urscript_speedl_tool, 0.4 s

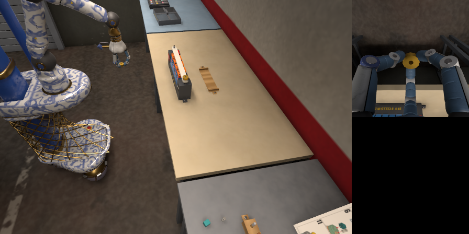R -299 690 1014, 0 100 0, 33 0 95, 23, tips 0 -19 146, 17 10 146, -17 11 146. Base. Camera 1607, 2 75 66, 100 -3 0

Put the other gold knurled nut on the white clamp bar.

speedl(in_tool([0.000, 0.001, -0.104, 0.00, 0.00, 0.00]), a=5)
rq_move(240)
set_thumb([0.000, 0.000, 0.000])
set_index([0.000, 0.000, 0.000])
set_middle([0.000, 0.000, 0.000])
set_base([0.000, 0.000, 0.000])
